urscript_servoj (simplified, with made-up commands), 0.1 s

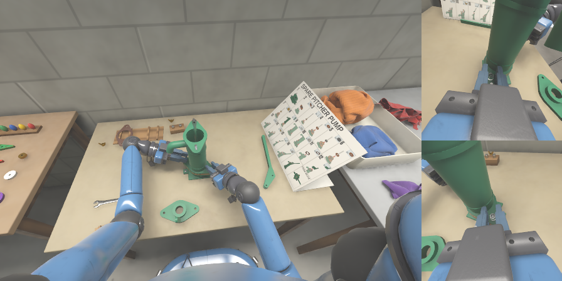R joints -15 -17 128 17 -51 -18, 478 -53 76, 76 45 -47, 51 -86 0, 19. L joints 6 23 75 72 -107 -87, 541 59 76, -16 -93 -34, -99 16 0, 19. Torso joints 515. Base. Camera 106 -9 716, 63 -7 -78, -11 -99 0
right: servoj([-0.2699, -0.3030, 2.2387, 0.2989, -0.8912, -0.3168])
right: rq_move(203)
left: servoj([0.1014, 0.4101, 1.3081, 1.2563, -1.8704, -1.5181])
left: rq_move(203)
set_torso([0.515])
set_base([0.000, 0.000, 0.0000])

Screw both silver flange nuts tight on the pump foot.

right: servoj([-0.2176, -0.2910, 2.2287, 0.4246, -0.9336, -0.4505])
left: servoj([0.1078, 0.3704, 1.3684, 1.2580, -1.8254, -1.4803])
set_base([0.000, 0.000, -0.0003])
